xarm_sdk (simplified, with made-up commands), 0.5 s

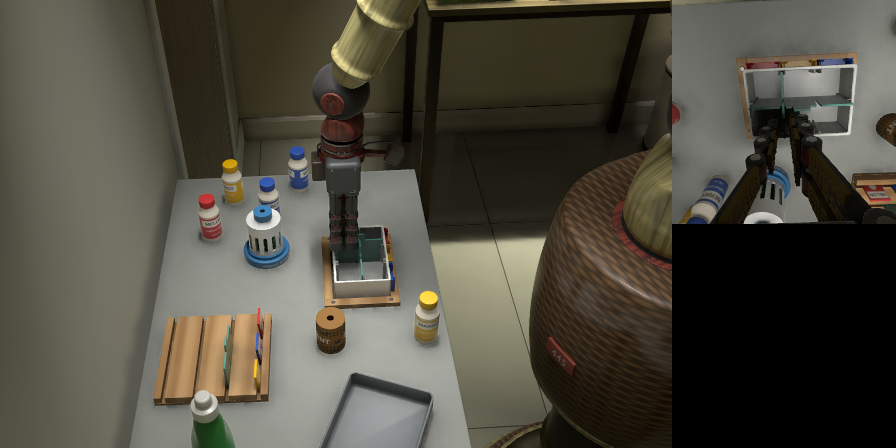R 391 -340 66, 1 0 -100, 40 92 1, 13. Base. Camera 797 497 914, -32 -68 -66, -90 44 -2
arm.set_servo_cartesian([391.0, -339.7, 66.3, 179.7, 0.2, 156.3])
arm.set_gripper_position(83)
base.move(0.0, 0.0, 0.0)

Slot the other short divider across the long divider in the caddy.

arm.set_servo_cartesian([396.5, -336.3, 95.1, 179.6, 0.1, 158.7])
arm.set_gripper_position(87)
base.move(-0.1, 0.1, 0.0)
